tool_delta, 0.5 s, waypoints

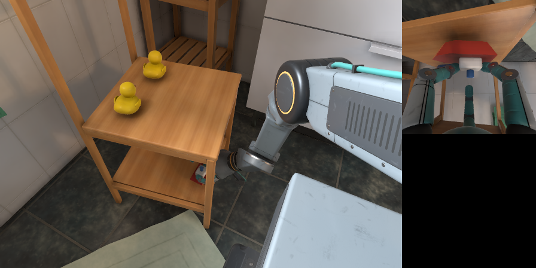R 10 733 487, -65 69 32, -69 -36 -62, 50, tips 0 -27 147, 26 18 149, -34 20 147. Camera 964, 1 75 66, 100 -1 0

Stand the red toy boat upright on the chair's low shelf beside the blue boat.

R503503527500500500485t500504499i496495498m500500500
